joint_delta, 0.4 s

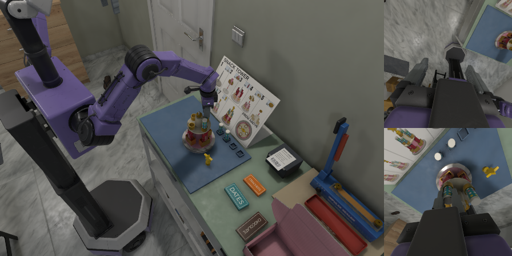R joints 142 9 -2 91 8 -58 51, 547 -308 192, 1 0 -100, -61 -79 0, 21. L joints 157 34 55 78 16 -144 93, 442 227 543, 0 0 -100, 0 -100 0, 94. Torso joints 790. Base. Camera -56 -882 1056, 43 48 -76, 74 -67 0

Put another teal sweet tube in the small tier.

R501500500501500500500521 L500500500500500500500500 B500500500
